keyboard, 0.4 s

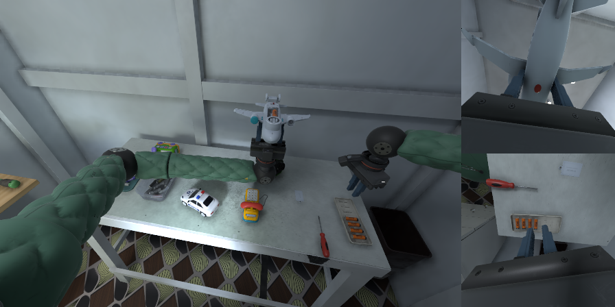R 422 510 416, 0 100 1, -16 -1 99, 17. L 121 286 489, 0 -100 0, -99 0 16, 51. Base. Head 9 39. Camera 683, 0 64 77, 100 0 0

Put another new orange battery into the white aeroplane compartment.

R> d38 f80 s11 e13 L> x10
